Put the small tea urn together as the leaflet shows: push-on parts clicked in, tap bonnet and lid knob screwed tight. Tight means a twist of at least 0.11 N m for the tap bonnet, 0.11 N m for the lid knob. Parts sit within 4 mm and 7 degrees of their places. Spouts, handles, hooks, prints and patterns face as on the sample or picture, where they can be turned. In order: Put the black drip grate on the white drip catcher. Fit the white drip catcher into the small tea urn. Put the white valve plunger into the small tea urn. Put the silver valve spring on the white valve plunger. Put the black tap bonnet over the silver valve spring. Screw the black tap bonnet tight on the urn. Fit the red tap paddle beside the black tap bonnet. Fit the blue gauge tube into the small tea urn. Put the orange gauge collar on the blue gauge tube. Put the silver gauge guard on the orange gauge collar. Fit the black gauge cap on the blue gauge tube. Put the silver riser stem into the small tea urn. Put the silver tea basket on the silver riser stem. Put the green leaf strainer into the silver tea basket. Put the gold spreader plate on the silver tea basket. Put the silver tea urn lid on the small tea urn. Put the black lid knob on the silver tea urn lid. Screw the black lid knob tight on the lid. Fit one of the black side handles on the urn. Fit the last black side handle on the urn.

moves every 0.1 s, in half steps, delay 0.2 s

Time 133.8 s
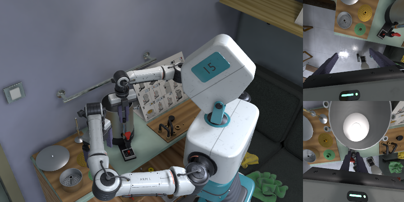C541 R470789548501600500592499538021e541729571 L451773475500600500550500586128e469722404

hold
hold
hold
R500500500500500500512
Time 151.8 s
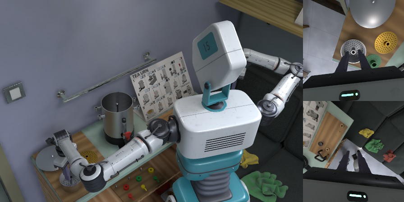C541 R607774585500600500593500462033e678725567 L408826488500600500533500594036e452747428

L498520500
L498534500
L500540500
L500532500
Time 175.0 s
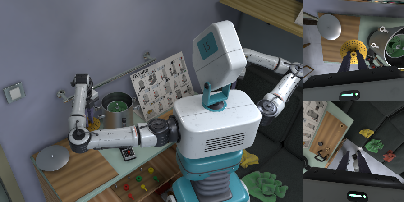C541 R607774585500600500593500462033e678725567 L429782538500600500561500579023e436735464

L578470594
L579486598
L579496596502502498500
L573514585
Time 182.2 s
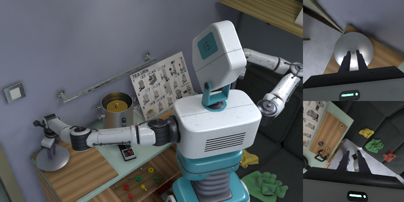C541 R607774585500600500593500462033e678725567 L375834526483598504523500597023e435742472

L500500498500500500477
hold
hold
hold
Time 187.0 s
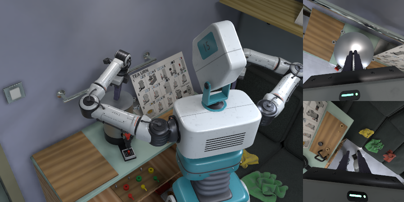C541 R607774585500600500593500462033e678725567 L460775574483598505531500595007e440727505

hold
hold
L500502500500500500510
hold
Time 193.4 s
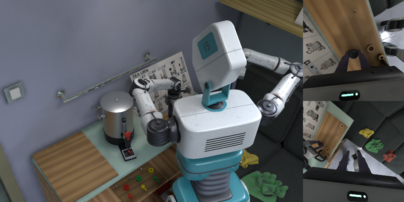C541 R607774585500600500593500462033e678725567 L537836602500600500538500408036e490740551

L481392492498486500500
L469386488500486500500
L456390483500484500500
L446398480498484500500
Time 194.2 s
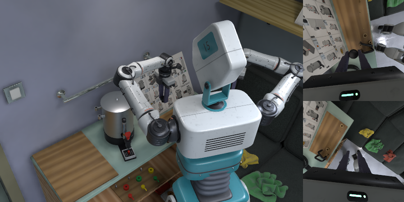C541 R607774585500600500593500462033e678725567 L521793597500600501556501417036e474715541

L403440464498486502500
L400448462498488502500
L396454462498490502500
L394456463500492500500
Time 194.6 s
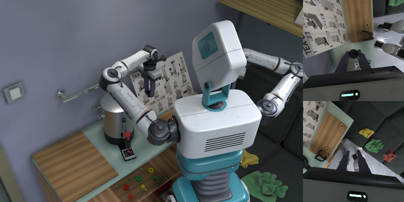C541 R607774585500600500593500462033e678725567 L500778589500600500565500424036e460709528

L394458463500490500500e460494433
L396462462500488502500
L400472462498486502500
L407486467498484502500
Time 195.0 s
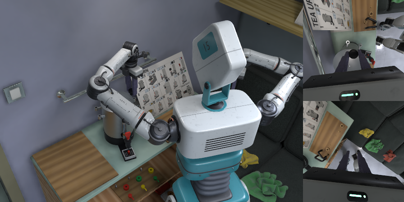C541 R607774585500600500593500462033e678725567 L477769581501600501570500429036e449707512

L436506478498484502500
L471518491500488502500
L492516497
L498506500500498500500
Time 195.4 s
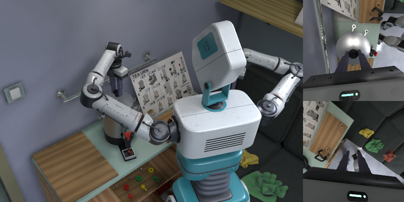C541 R607774585500600500593500462033e678725567 L460767574500600500578499437036e444710502

hold
hold
hold
hold
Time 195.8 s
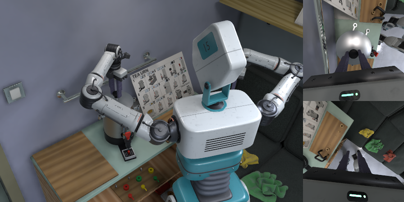C541 R607774585500600500593500462033e678725567 L459769574500600500579500439036e443711502

hold
L502506500
L504510500502500500500
L502512500
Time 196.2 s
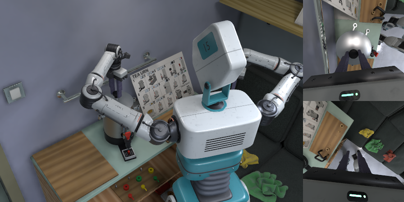C541 R607774585500600500593500462033e678725567 L460769574500600500579500438036e443711502

L500510500
L500512500
L500514500
L500510500
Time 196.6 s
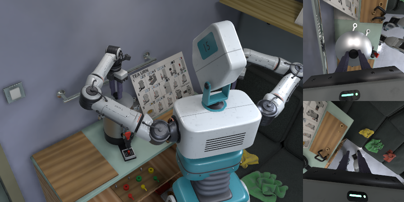C541 R607774585500600500593500462033e678725567 L460771574500600501579500438036e443711501

L500504500
hold
hold
L500504500500546500500
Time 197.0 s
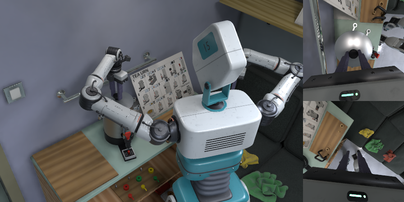C541 R607774585500600500593500462033e678725567 L460773574500600501579500439036e442712501

L500504500500590502500e500502502
L500504500500606502500
L500504500500608500500
L500504500500610500500
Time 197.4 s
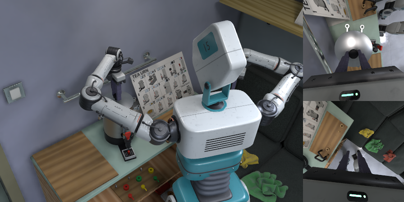C541 R607774585500600500593500462033e678725567 L460773574500600500546500411036e442712501

L500504500500610502500
L500504500500608500500e498504498
L500504500500608500500
L500504500500610500500
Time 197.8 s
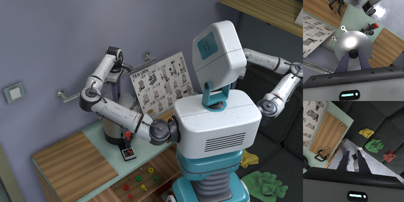C541 R607774585500600500593500462033e678725567 L460773574500600500467500406036e442715502

L500504500500610500500
L500504500500608500500
L500504500500608500500e500502502
L500504500500610500500
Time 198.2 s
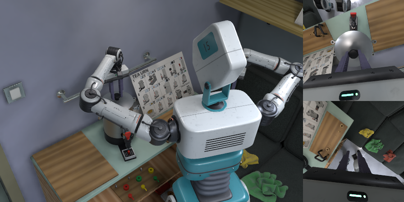C541 R607774585500600500593500462033e678725567 L460773574500600500409500459036e442716502

L500504500500610500500
L500504500500608500500
L500504500500608500500
L500504502500608500500e500502500
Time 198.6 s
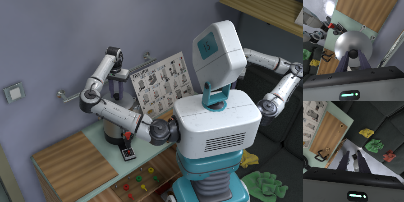C541 R607774585500600500593500462033e678725567 L460773574500600500408500538036e441717502

L500504500500610500500
L500504500500610500500
L500504500500608500500
L500504500502608500500
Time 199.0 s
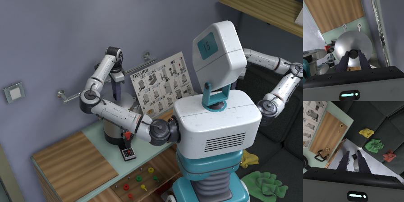C541 R607774585500600500593500462033e678725567 L460773574500600500465500594036e441718503

L500504500500610500500e498502498
L500504502500610500500
L500504502502608500500
L500504502502608500500
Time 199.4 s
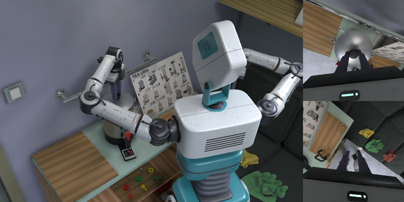C541 R607774585500600500593500462033e678725567 L460773574500600500544500590036e441719503

L500504500500608500500
L500504502500608500500e500500498
L500504502500602500510
L500504502500564500500
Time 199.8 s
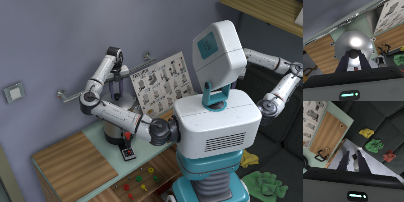C541 R607774585500600500593500462033e678725567 L460773574500600500595500530036e441721503

L500504502500524500500
hold
hold
hold
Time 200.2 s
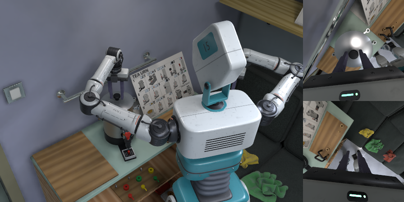C541 R607774585500600500593500462033e678725567 L460774575500600500600500492046e441721504

hold
L500500500500454500500
L500500498500406500500
L500500498500390500500
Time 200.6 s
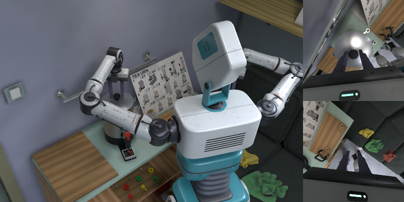C541 R607774585500600500593500462033e678725567 L460774575500600500600500496046e441721504

L498498500500390500500e500490496
L500498500500390500500
L502500500502390500500
L500502500502390500500
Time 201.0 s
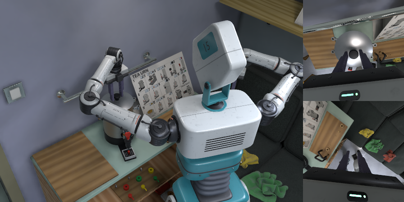C541 R607774585500600500593500462033e678725567 L460773574500600500571500570046e441720503

L498500500500390498500
L500500500500390498500e502488498
L500500500500390500500
L500498500500390500500
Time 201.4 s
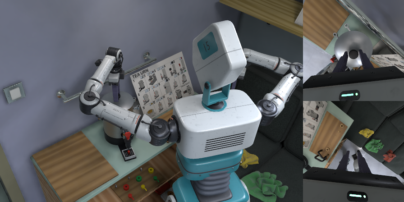C541 R607774585500600500593500462033e678725567 L460773574500600500496500600046e441720503

L500500500500390500500
L500500500500390500500
L500500500500390500500e502492500
L500500500500388500500
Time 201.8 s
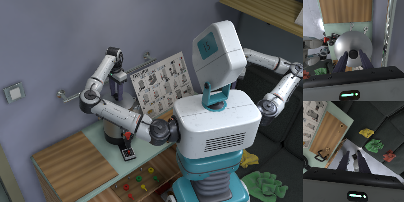C541 R607774585500600500593500462033e678725567 L460773574500600500423500564046e441718503

L500500502502388500500
L500500502502390500500
L500498500500390500500e502490498
L500498500500390500500
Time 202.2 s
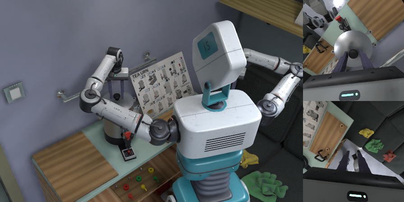C541 R607774585500600500593500462033e678725567 L460773575500600500401500485046e441717502

L500500500500390500500
L500500500500390498500
L500500500500390500500e502488496
L500500500500390500500
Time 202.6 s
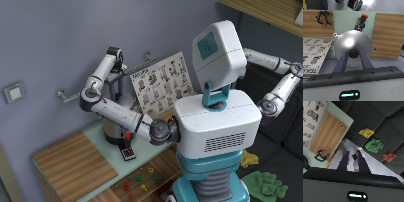C541 R607774585500600500593500462033e678725567 L460773575500600500444500417046e442715502

L502500500500390500500
L500500498500390500500
L500500500500390500500
L500500500500390500500e504488498
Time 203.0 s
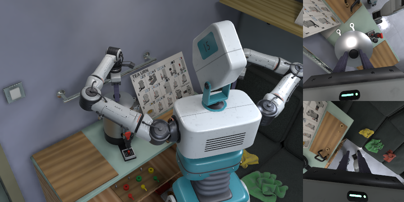C541 R607774585500600500593500462033e678725567 L460773575500600500524500403046e442713502

L500500500500398500500
L500498500500436500500
L500500500500476500500
hold
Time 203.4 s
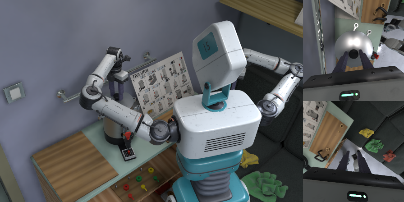C541 R607774585500600500593500462033e678725567 L460773575500600500585501447046e443712501

L500500500500502500479
hold
hold
hold
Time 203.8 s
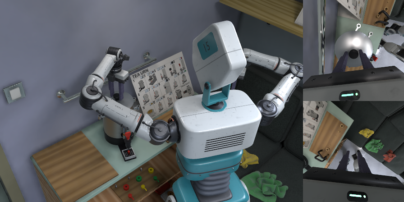C541 R607774585500600500593500462033e678725567 L460773575500600500587501450046e443711502

hold
hold
hold
hold
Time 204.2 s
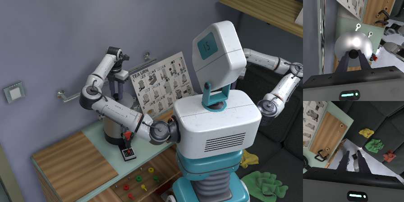C541 R607774585500600500593500462033e678725567 L460773575500600500587501450036e443711501

L500500500500546500500
L500500500500592500500
L500500500500608500500
L500502500500610500500e498504500
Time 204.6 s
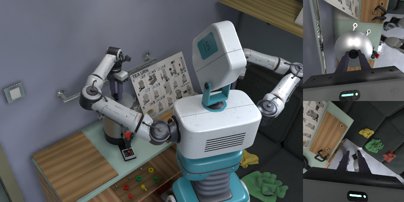C541 R607774585500600500593500462033e678725567 L460773575500600500572500431036e443712502

L500502500500610500500
L500502500500610500500
L500502500500610500500
L500502500500610500500e500504502
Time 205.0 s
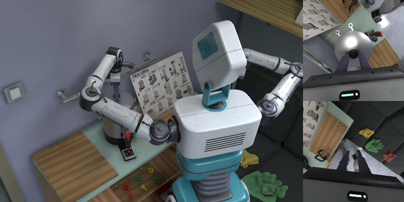C541 R607774585500600500593500462033e678725567 L460773574500600500498500400036e442713502

L500502500500610502500
L500502500500612502500
L500502500500612500500
L500502500500610500500
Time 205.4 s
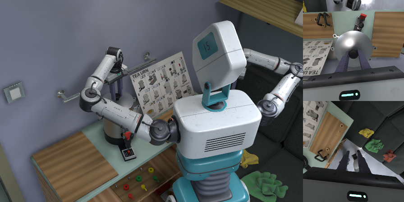C541 R607774585500600500593500462033e678725567 L460773574500600501425500434036e442715502

L500502500500610502500e500500502
L500502500500610502500
L500502500500610502500
L500502500500610502500
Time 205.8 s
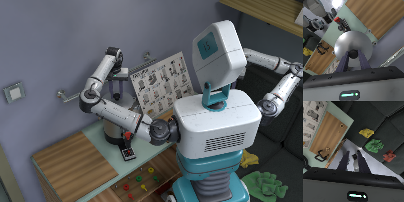C541 R607774585500600500593500462033e678725567 L460773574500600501401500512036e441717502

L500502502500612502500
L500504500500612502500e500502500
L500504500502610502500
L500504500502610502500
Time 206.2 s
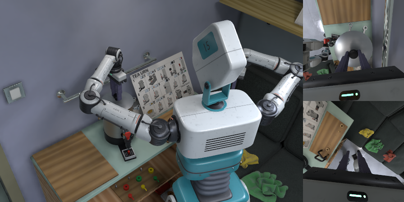C541 R607774585500600500593500462033e678725567 L460773574500600500442500582036e441718503

L500504500502610500500
L500504500502610500500
L500504500502610500500e498504498
L500504500502610500500
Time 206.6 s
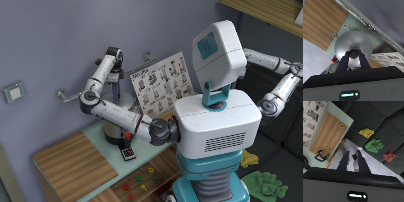C541 R607774585500600500593500462033e678725567 L460773574500600500521500598036e441719503

L500504500502612500500
L500504500500612500500e498502496
L500504500500610500500
L500504500500602500510
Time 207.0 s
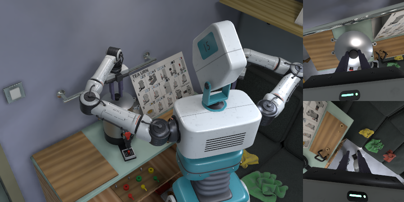C541 R607774585500600500593500462033e678725567 L460773574500600500587500549036e441720503

L500504500500564500500
L500504500500522500500
hold
L498504500500500500500
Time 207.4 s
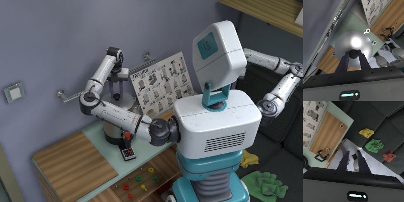C541 R607774585500600500593500462033e678725567 L460773574500600500600500492036e441721503

L500500500
hold
hold
hold
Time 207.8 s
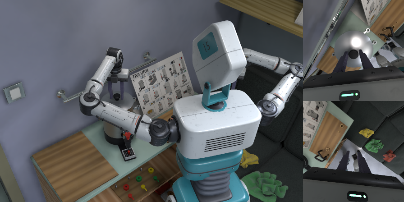C541 R607774585500600500593500462033e678725567 L460774574500600500600500492046e441721503

L500500500500454500500
L500500500500406500500
L498500500500390500500e500492496
L498500500500390498500
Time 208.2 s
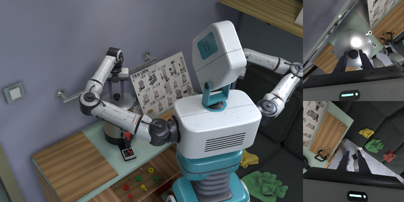C541 R607774585500600500593500462033e678725567 L460774574500600500599500516046e441721503

L500498500500390498500
L502500500500390500500
L502500500500390500500e502490500
L500500500500390500500
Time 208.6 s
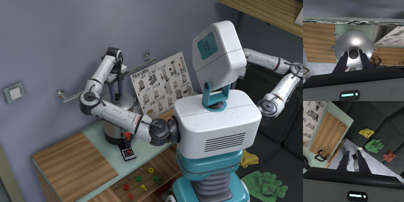C541 R607774585500600500593500462033e678725567 L460774574500600500555500584046e441720503

L500498500500390500500
L500500500500390500500
L500500500502390500500
L500500500502390500500e500490496
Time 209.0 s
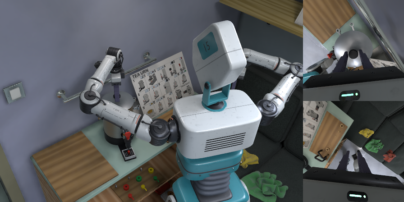C541 R607774585500600500593500462033e678725567 L460773574500600500475500597046e441719503

L498500500500390500500
L500500500500390498500
L500500500500390498500
L500500500500388500500e502490498
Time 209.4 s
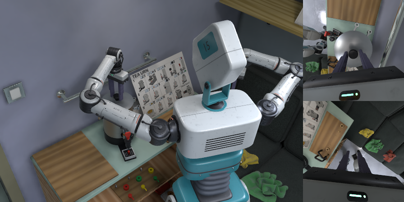C541 R607774585500600500593500462033e678725567 L460773574500600500412500547046e441717503

L500500500500388500500
L500498500500390500500
L500500500500390500500
L500500500500390500500
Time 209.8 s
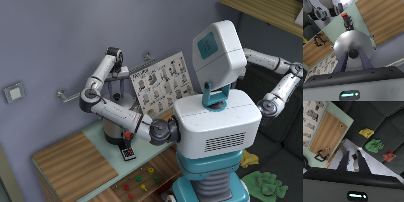C541 R607774585500600500593500462033e678725567 L460773574500600500406500465046e441716502

L500500500500390500500e502488496
L500498500500390500500
L500498500500390500500
L500500500500390500500
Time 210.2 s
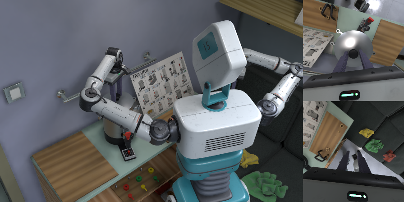C541 R607774585500600500593500462033e678725567 L460773574500600500463500407046e442715502

L500500500500390500500
L500500500500390500500e504488498
L500500500500390500500
L500500500500398500500
